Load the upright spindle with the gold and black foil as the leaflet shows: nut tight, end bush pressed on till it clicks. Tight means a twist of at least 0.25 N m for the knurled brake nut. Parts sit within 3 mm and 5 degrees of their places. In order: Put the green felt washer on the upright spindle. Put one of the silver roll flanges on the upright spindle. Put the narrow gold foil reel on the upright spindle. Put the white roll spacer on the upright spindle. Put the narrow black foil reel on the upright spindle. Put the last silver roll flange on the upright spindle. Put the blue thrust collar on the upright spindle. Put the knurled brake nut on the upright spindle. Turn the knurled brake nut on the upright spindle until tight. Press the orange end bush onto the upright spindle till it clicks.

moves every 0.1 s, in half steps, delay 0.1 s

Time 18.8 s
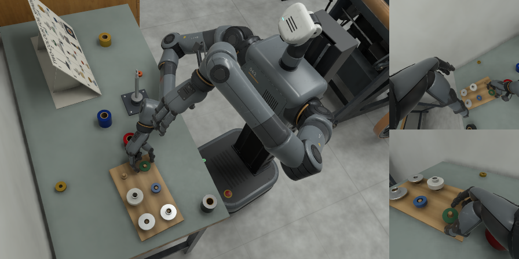C560 R493818380534585461419506442032t517512623i526578625m506544574r487541566e515782503 L515711371501600500582500557096t517513622i529394623m506393625r482393621e600703341

Rt500506500i500495500m500500501r500500501
R500500500t500512500i500495500
Ri500495500
Rt500499500i500499500
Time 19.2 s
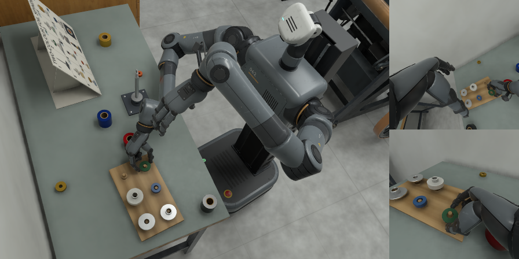C560 R493818380534585461419506442023t517519624i526574625m506543575r487540567e515782503 L515711371501600500582500557096t517513622i529394623m506393625r482393621e600703341

Rt500501499i499494499m500500499r500500499
Rt501505499i499490498m500500497r500500497
Rt501510499i499489498
Rt501510499m500500497r500500497
Rt501511499i499489498m500500497r500500497
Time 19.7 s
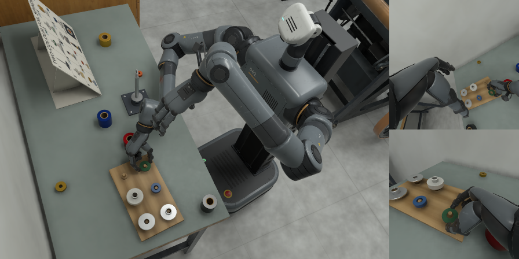C560 R493818380534585461419506442023t517518624i526572625m506544573r487540564e515782503 L515711371501600500582500557096t517513622i529394623m506393625r482393621e600703341

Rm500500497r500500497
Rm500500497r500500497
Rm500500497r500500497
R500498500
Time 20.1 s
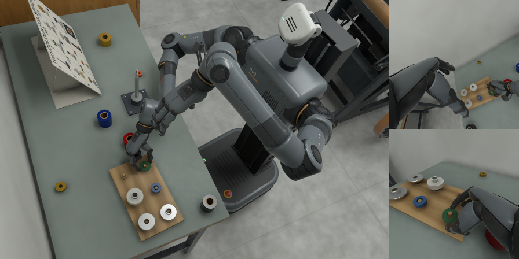C560 R493818380534585461419506442022t516519624i526572625m506544569r487540560e515782503 L515711371501600500582500557096t517513622i529394623m506393625r482393621e600703341

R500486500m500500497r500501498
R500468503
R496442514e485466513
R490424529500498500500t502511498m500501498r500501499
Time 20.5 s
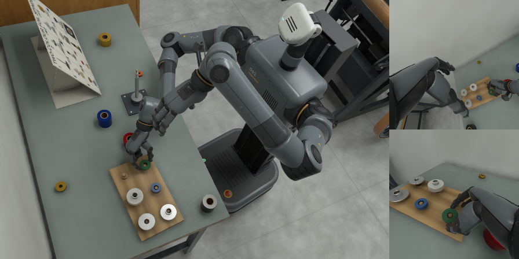C560 R493813381535585461419506442022t516519624i526572625m506544566r487541558e514781503 L515711371501600500582500557096t517513622i529394623m506393625r482393621e600703341

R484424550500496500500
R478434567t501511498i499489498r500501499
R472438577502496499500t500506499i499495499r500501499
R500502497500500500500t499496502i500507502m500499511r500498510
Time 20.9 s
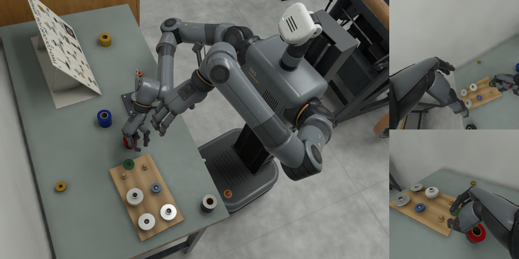C560 R489798392535585461419506441006t517530622i525560623m506545564r486542557e512770512 L515711371501600500582500557096t517513622i529394623m506393625r482393621e600703340

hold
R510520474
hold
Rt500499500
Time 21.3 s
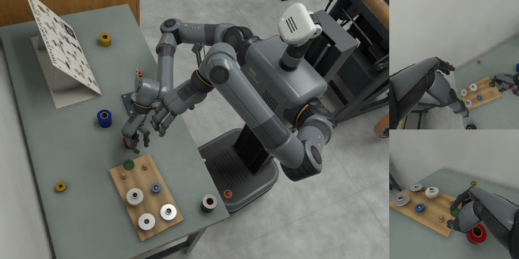C560 R490800389535585461419506441013t517525624i525568625m506544575r487540567e512771512 L515711371501600500582500557096t517513622i529394623m506393625r482393621e600703341

hold
Rt500497500i500504501
Rt500488501i501514502
Rt500478502i502523502
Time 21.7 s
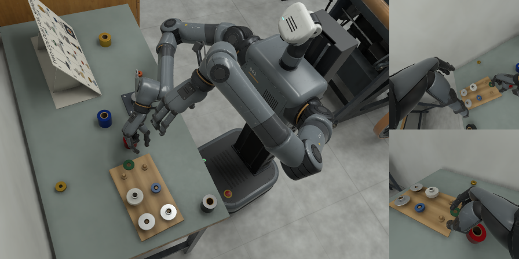C560 R490800390535585461419506441017t517523624i526570626m506544575r487540567e512771512 L515711371501600500582500557096t517513622i529394623m506393625r482393621e600703341

Rt501473500i503530499
Rt501475497
Rt500483496i501513497
hold
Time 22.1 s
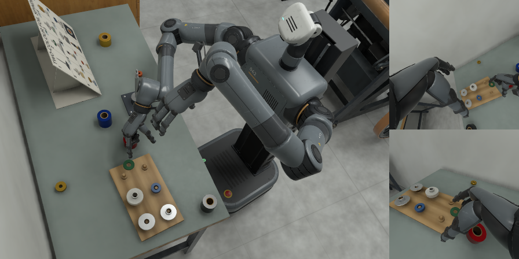C560 R490800390535585461419506441063t517493624i529601625m506544575r487540567e512771512 L515711371501600500582500557096t517513622i529394623m506393625r482393621e600703341

hold
R497502497508504506500t500501500
R494504492516506513500t500507502i499494501
R490506485523508515500t500511501i499489501
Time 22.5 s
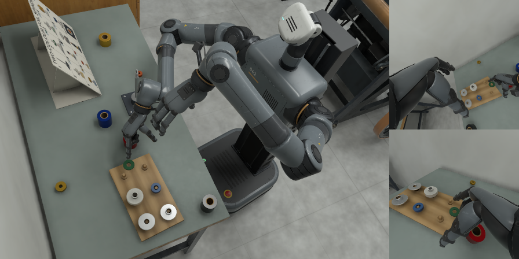C560 R490800390533587462419506442070t517488622i529605624m506544575r487540567e512771511 L515711371501600500582500557096t517513622i529394623m506393625r482393621e600703341

R489508483525510518500t500514500i499488500
R490508482526512520500t500512495i499488495
R489508483528512521500t500508497i499494499
R488506482528510521500t500506500i499493500m500500499r500500498
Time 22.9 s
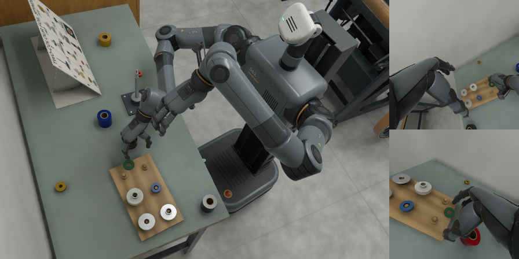C560 R487802387517596479413505450044t517505621i527588622m506544575r487540567e508770501 L515711371501600500582500557096t517513622i529394623m506393625r482393621e600703341

R485506481526510520500t500502498i500498496m500500501r500500499
R485502481522510518500t500501499i500499499m500501500
R487500485520508515500t500504499i500498500m500500498r500500499
R492500491512506508500t500499499i500501500m500500499r500500501
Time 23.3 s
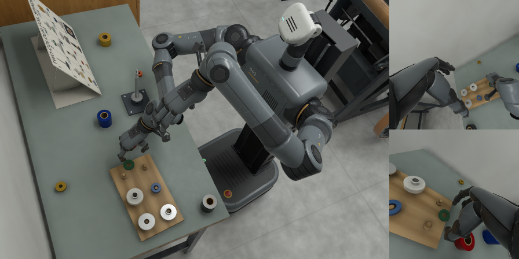C560 R483803383503600496410501457040t517508620i527585621m506544575r487540566e505768488 L515711371501600500582500557096t517513622i529394623m506393625r482393621e600703341

Rt500502500i500497499r500501500
Rt500504500i500494498m500500498r500500498
Rt500507500i499493499m500500497r500500497
R500504500t500497498i500503497m500500502r500499501
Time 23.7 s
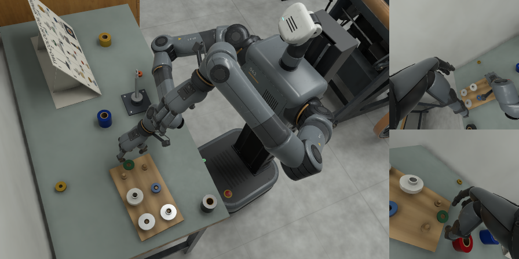C560 R482803383500600500409500459033t517512620i527580620m506544573r487541565e505768484 L515711371501600500582500557096t517513622i529394623m506393625r482393621e600703341

R496516498t500497494i500503493m500500503r500500503
R490532498t500497494i500502493
R485548494t500502493i500498493e504510499
R484554493t500502498i500499500e505512496
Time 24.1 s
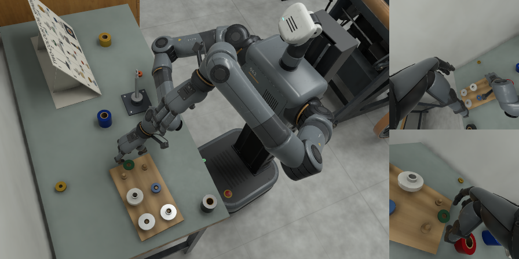C560 R481808382500600500409500459035t517511614i527581613m506544575r487540567e505769484 L515711371501600500582500557096t517513622i529394623m506393625r482393621e600703341

R488552495t500504500i500496500m500500499r500500499e506514498
R492544496t500501500i500499500m500500501r500499500
R496532498t500502499i500497498m500500499r500500499
R500522500t500504499i500496498m500500497r500500497
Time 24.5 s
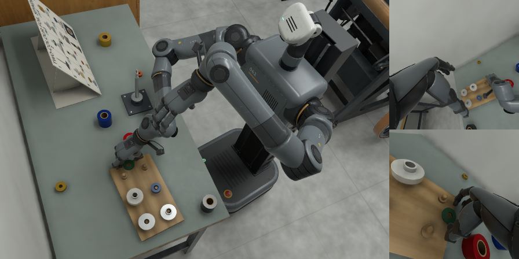C560 R478818381500600500409500459030t517514612i527578612m506544575r487540567e507772483 L515711371501600500582500557096t517513622i529394623m506393625r482393621e600703341

R500512500t500506499i500495498
Rt500499498i500503500m500500501r500500501
Rt500497498m500500503
Rt500495498
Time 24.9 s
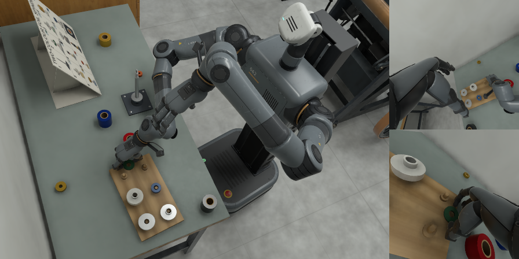C560 R478821381500600500409500459027t517516610i527576610m506544573r487540565e507773483 L515711371501600500582500557096t517513622i529394623m506393625r482393621e600703340

Rr500500501
R501500502t500499500i500501500
R501502502
hold
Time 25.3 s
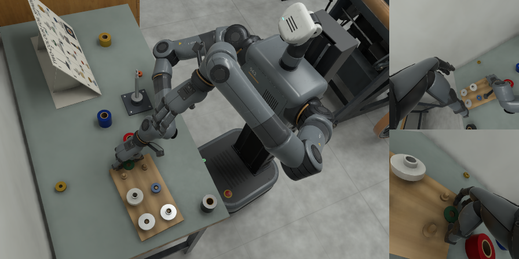C560 R478821381500600500409500459032t517513609i527579611m506544575r487540567e507773483 L515711371501600500582500557096t517513622i529394623m506393625r482393621e600703340

R500504500
hold
hold
Rt500501500
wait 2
Rt500505499i500495499
R500502500
hold
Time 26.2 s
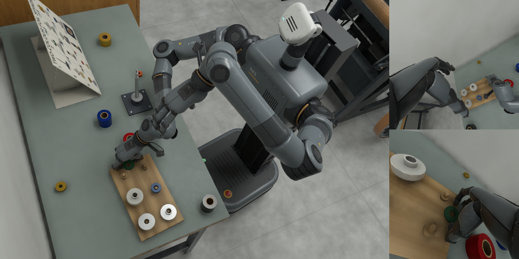C560 R478821381500600499409500459030t517515609i527578610m506544575r487540567e507773483 L515711371501600500582500557096t517513622i529394623m506393625r482393621e600703340

Rt500504499i500495499
Ri500495500
R500500500t500500499i500499500
R500502500t500501499i500498499m500500499r500500499
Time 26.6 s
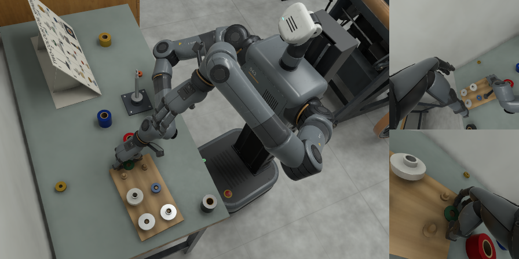C560 R478821381500600500409500459023t517519608i526573609m506544575r487540567e507773483 L515711371501600500582500557096t517513622i529394623m506393625r482393621e600703340

Rt501503499i500497498m500500497r500500497
Ri500497499
Rt501504499i500496499m500500497r500500497
Rm500500497r500500497
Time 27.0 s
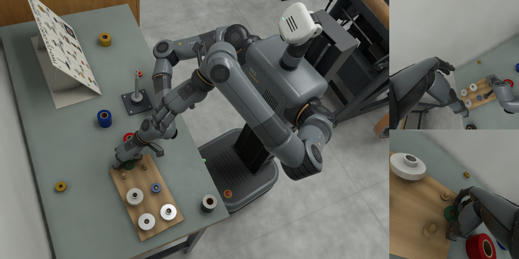C560 R478821381500600500409500459023t517519607i526573609m506544572r487540564e507773483 L515711371501600500582500557096t517513622i529394623m506393625r482393621e600703340

R500496500m500500497r500500497
R500490500m500500497r500500497
R500484500
R500480500t500503500m500500497r500501498
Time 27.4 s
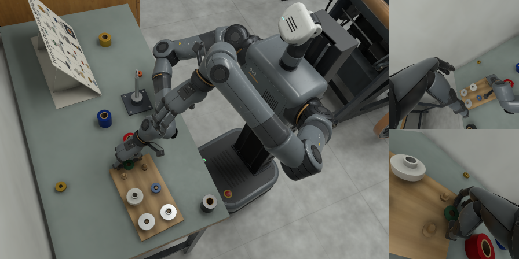C560 R478820381500600500409500459022t517520607i526573609m506544568r487540560e507773483 L515711371501600500582500557096t517513622i529394623m506393625r482393621e600703340

R500478500
R500480500
R500484500
hold
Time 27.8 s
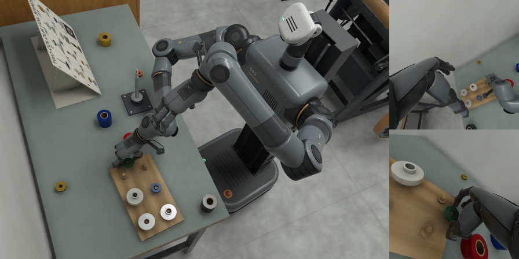C560 R478816381500600500409500459022t517519608i526572609m506544566r487541559e507772483 L515711371501600500582500557096t517513622i529394623m506393625r482393621e600703340

R500498500500498500500
hold
R500500500500500500500
R502494499
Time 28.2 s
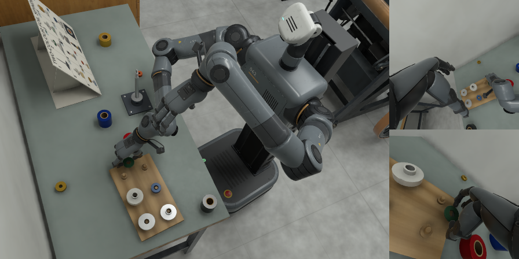C560 R478815381500600500409500458022t517519608i526572609m506544566r487541559e506771483 L515711371501600500582500557096t517513622i529394623m506393625r482393621e600703340

R502484499
R499470493500502500500
R496454483500506500500
R494462464500510500500
